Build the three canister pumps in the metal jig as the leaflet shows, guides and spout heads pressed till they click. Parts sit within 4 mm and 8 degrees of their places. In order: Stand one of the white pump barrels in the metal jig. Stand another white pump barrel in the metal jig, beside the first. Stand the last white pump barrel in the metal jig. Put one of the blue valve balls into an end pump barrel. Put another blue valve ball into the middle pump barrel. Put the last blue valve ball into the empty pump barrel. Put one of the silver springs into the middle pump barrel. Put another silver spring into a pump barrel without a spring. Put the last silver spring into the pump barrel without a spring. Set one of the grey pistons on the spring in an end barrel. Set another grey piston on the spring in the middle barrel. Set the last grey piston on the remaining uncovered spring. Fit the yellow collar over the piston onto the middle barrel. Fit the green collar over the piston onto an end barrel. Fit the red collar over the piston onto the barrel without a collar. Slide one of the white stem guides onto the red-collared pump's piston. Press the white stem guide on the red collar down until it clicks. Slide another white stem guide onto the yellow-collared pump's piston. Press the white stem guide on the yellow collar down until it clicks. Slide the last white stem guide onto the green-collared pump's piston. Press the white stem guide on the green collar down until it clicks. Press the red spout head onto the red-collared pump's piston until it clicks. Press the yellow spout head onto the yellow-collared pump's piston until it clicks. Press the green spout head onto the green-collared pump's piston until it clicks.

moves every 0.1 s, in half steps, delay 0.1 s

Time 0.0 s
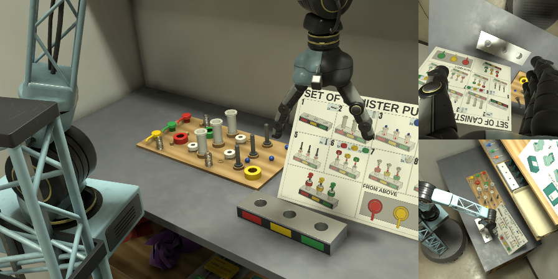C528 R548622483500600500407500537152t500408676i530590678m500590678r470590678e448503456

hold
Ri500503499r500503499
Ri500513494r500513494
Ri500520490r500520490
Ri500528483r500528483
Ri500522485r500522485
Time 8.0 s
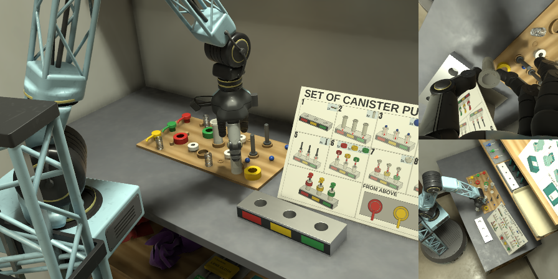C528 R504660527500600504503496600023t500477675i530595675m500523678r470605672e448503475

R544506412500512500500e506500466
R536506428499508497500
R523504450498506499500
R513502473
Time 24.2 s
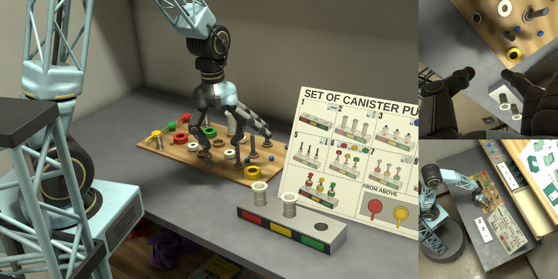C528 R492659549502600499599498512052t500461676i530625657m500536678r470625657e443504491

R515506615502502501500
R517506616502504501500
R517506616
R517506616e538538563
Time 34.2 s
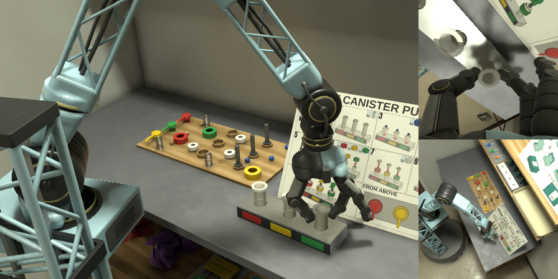C528 R547674478504600500600496507031t500473675i530596676m500527678r470595676e473515472

R500496500t500490500i500521487m500508500r500520489
R500484500i500518488r500519488
R500464500t500504500i500516488m500496500r500516488
R499438502t500508500m500492500
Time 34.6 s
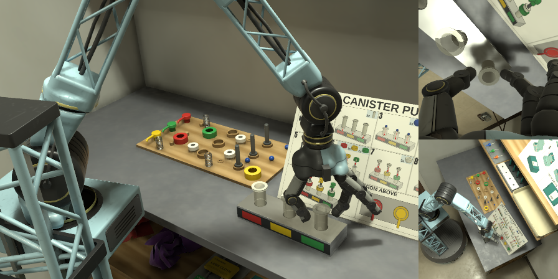C528 R547671478504600500600496507047t500464675i530619662m500534678r470619662e471513472

R489424509t500500501m500499500
R465432535t500504499i500500499m500493498r500499500
R442450560t500501500i500500499m500499500r500501499
R426470580t500505500i500501499m500496500
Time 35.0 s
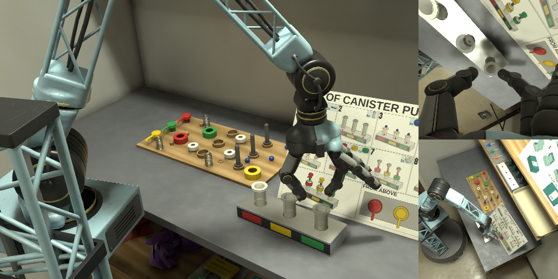C528 R541658484505600500600495507035t500469675i530623658m500527677r470622659e458507473

R421484584m500498501
R420492586t500504501m500497501
R420494586t500504499i500497502m500493498r500498502
R418496585t500501500i500499501m500500501r500499500
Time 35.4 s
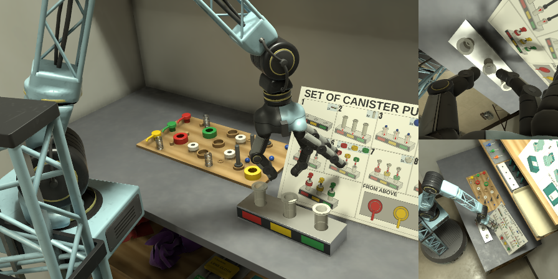C528 R525655501505600500600495507028t500473676i530625657m500524678r470625657e446503477

R417498587m500501500r500500499
R420496589t500500501m500502501r500501499
R425496592501500503500
R430496593e482496512
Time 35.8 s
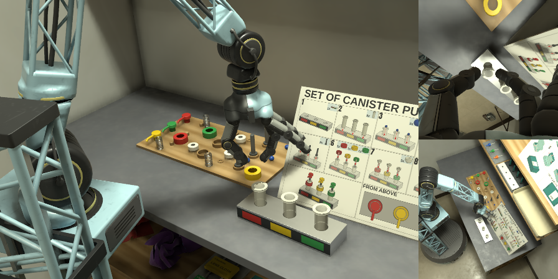C528 R508655519504600500600496507028t500473676i530625657m500525678r470625656e438501480

R435498599
R445500602
R459504610
R487508611502500504500
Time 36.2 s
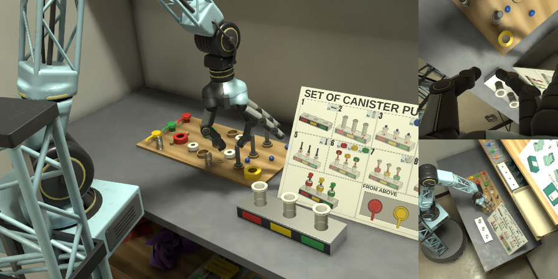C528 R497654539504600499600496507028t500474676i530625657m500525678r470625657e437502486

R517510609501500506500
R549516600
R569522591
R584528577
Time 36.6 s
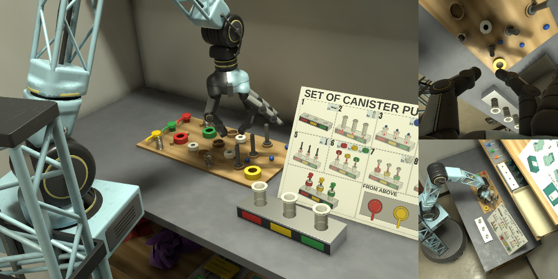C528 R505657560501600499600499507028t500474676i530625657m500525678r470625657e449508499

R593530566
R599532558e578552544
R602534553503500499500
R601540547
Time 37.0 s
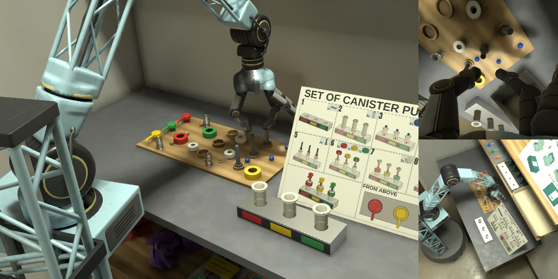C528 R523663572500600499600500507027t500474676i530625657m500525678r470625657e465519509

R596548544
R580558538
R562562529501500498500
R536552514
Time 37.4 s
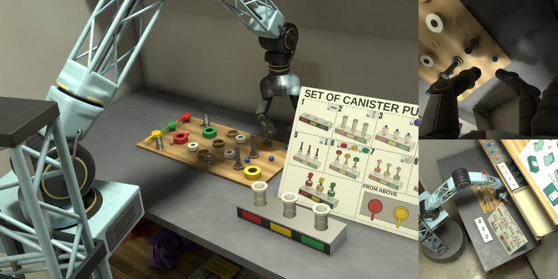C528 R540674580499600500600501507027t500474676i530625657m500525678r470625657e478532518

R517536504
R504516498
hold
hold
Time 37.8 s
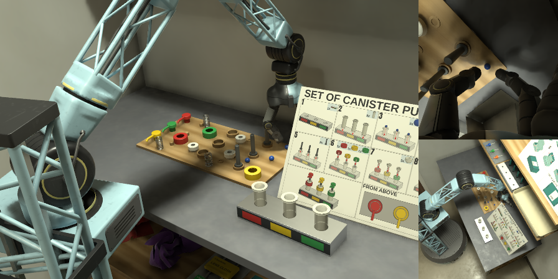C528 R542679581500600500600500506027t500474676i530625657m500525678r470625657e481535520

hold
R500500500
R500502500
R497510501
R497518501
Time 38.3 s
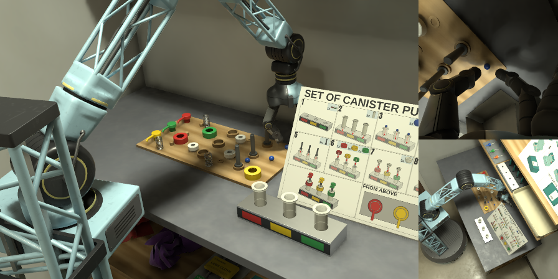C528 R542679581500600500600500506027t500474676i530625657m500525678r470625657e481535520

R497526501
R498526499t500504499m500498500
R498524499t500506499m500495500
R497518501
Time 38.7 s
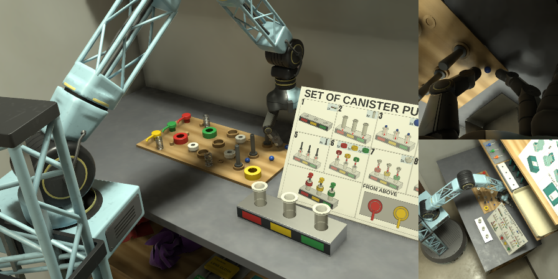C528 R542684581500600500600500506025t500475676i530625657m500524678r470625657e482538522

R499510502t500505500m500495500
Rt500504500m500495500
Rt500504500m500495500
Rt500504500m500495500
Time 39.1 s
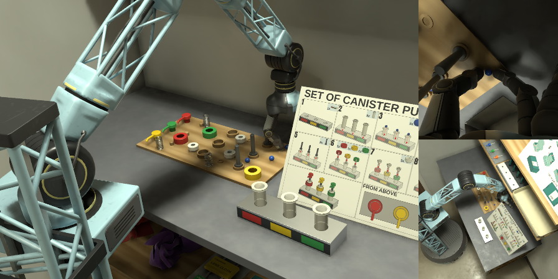C528 R541685581500600500600500506015t500480676i530625657m500518678r470625657e482538522

Rt500504500m500495500
Rt500501500m500497499
Rt500504498i500497503m500493497r500496503
Rt500507497i500493506m500489495r500493506
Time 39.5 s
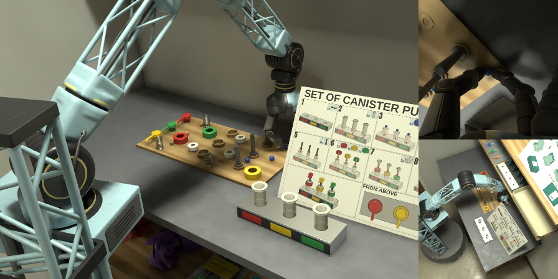C528 R541685581500600501600500506011t500481676i530625657m500515679r470625657e482538522

Ri500493506r500493506
R501498498t500508498i500492506m500489496r500492506
R501486498i500492506r500492506
R493468496i500492506r500492506
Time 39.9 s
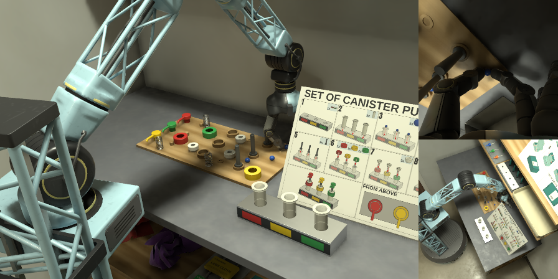C528 R541685581500600500600500506009t500482676i530616664m500514678r470616664e482538521

R477444487t500507497i500492505r500492505
R457430474i500492505r500492505
R440426463i500493504r500492505
R428430457i500493504r500492505e440434449
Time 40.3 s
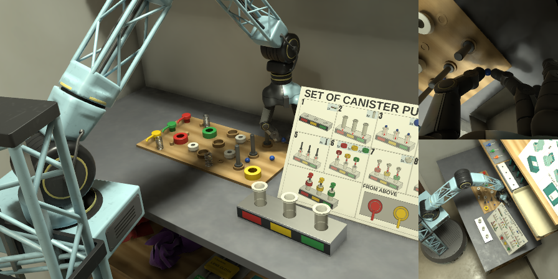C528 R536674578501600501600499506009t500482676i530606671m500515678r470606671e473527515

R423436454i500494503r500492504
R423442447
R421448441i500496502
R423454435i500496502r500497501
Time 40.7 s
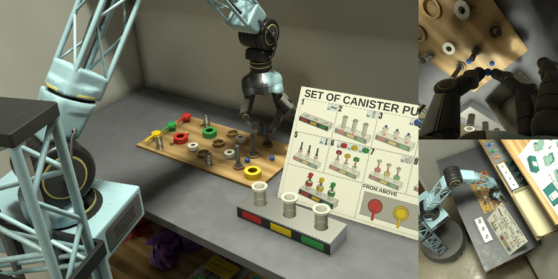C528 R520662568501600501600499507009t500482675i530600674m500515678r470597675e459514504

R425458429
R428464424
R435472417
R451482408498500503500
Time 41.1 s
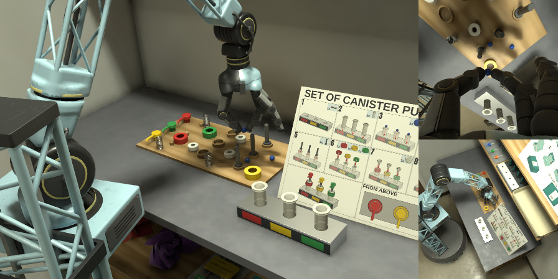C528 R505654554501600501600499507009t500482675i530596676m500515678r470595676e445505492

R474494397i500498500
R498506394
R520516393
R533522395499500502500
